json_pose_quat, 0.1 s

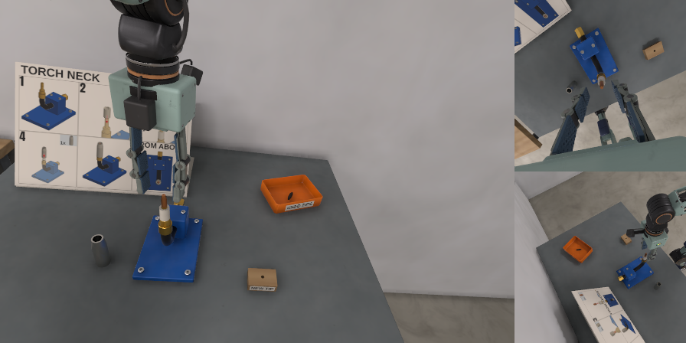R 566 -72 222, 0 0 -100, -17 -99 0, 49. Camera 195 -194 544, 81 -7 -59, 2 -99 15
{"arm": {"position": [0.566, -0.072, 0.222], "rotation": [0.000, 0.996, -0.084, -0.002], "gripper": 0.049}}

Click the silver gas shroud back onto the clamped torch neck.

{"arm": {"position": [0.565, -0.049, 0.238], "rotation": [0.001, 1.000, 0.019, -0.004]}}
